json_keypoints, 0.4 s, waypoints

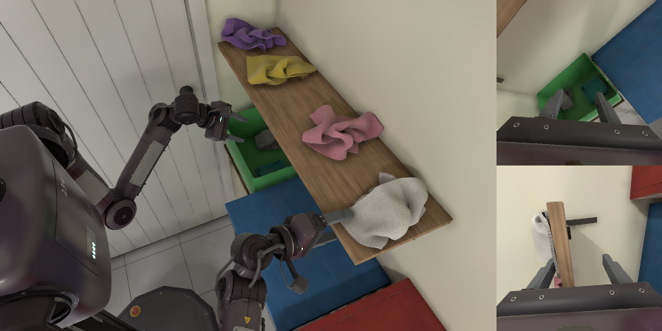R 606 -137 1168, 97 0 -25, -25 0 -97, 80. L 548 308 1069, 72 0 -69, -49 -70 -51, 56. Base. Camera 335 -364 1800, 20 58 -79, 93 -38 -5
{"right": {"points": [490.3, -136.4, 1198.2, 619.0, -137.0, 1216.0, 593.7, -136.6, 1119.5]}, "left": {"points": [462.0, 308.0, 1152.8, 529.6, 281.3, 1050.1, 567.1, 334.5, 1088.8]}, "base": [0.0, 0.0, 0.000]}

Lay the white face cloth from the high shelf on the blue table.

{"right": {"points": [442.9, -136.6, 1198.3, 571.8, -136.9, 1214.0, 545.1, -137.1, 1118.3]}, "left": {"points": [462.1, 307.8, 1152.8, 529.6, 281.1, 1050.1, 567.1, 334.3, 1088.8]}, "base": [0.0, -0.1, 0.000]}
